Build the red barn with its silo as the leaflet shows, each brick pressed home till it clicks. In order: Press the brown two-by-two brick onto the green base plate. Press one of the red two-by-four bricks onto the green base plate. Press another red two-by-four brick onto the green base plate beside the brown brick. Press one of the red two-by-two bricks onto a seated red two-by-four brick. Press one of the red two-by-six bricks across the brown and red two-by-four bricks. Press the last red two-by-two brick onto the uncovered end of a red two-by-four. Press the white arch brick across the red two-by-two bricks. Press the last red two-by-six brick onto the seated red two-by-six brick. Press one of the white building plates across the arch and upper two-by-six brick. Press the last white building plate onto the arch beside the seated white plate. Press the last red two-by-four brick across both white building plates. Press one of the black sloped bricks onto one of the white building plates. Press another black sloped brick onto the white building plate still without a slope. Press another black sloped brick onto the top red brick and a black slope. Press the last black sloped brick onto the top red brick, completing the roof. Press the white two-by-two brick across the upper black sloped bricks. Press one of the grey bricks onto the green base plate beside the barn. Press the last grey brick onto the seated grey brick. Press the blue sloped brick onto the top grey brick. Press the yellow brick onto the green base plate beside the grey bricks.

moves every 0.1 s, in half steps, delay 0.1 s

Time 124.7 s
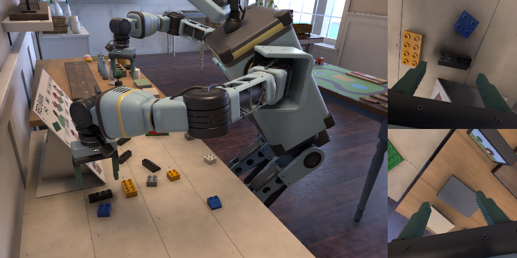C526 R420600588500600500402500519077e476546641 L434628425500600500411500454086e506562399

hold
hold
hold
L502518496
L500536492500498500500
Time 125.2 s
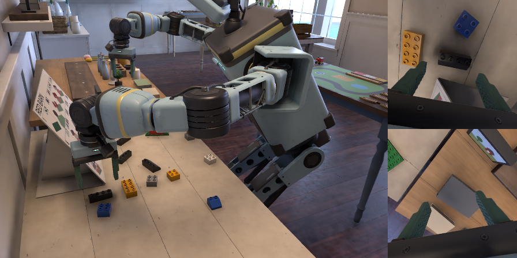C526 R420600588500600500402500519077e476546641 L434628425500600500411500454086e506562400

L499542493
L499538499
L500530500
L500520500
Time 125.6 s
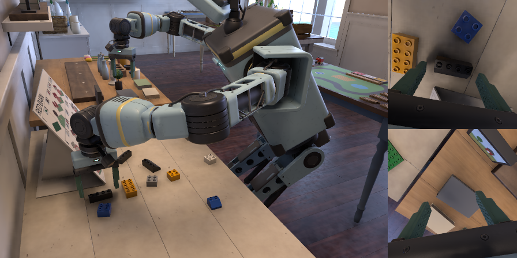C526 R420600588500600500402500519077e476546641 L434636423500600500411500454086e505566400

hold
hold
L500500500500500500460
L500500500500500500460
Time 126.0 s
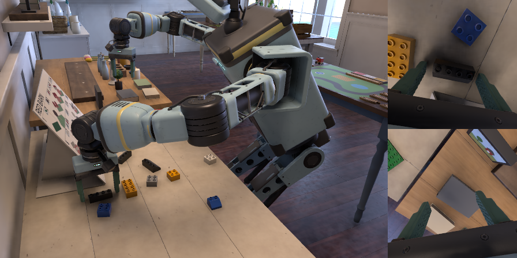C526 R420600588500600500402500519077e476546641 L434639423500600500411500454086e505567400

L500500500500500500460
L500500500500500500460
L500500500500500500490
L500500500500500500490
